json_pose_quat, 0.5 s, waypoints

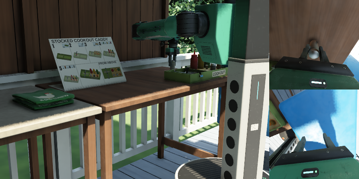R 365 -492 1029, 0 -1 -100, 18 -98 1, 63. L 629 11 858, 0 1 -100, 38 -93 -1, 35. Base. Camera -1265 1086 1142, 90 -37 -21, -38 -92 0
{"right": {"position": [0.365, -0.492, 1.029], "rotation": [0.004, 0.996, 0.089, -0.001], "gripper": 0.063}, "left": {"position": [0.629, 0.011, 0.858], "rotation": [0.004, -0.981, -0.192, 0.001], "gripper": 0.035}, "base": [0.000, 0.000, 0.000]}

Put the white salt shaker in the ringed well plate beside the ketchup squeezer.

{"left": {"position": [0.608, 0.006, 0.958], "gripper": 0.029}}
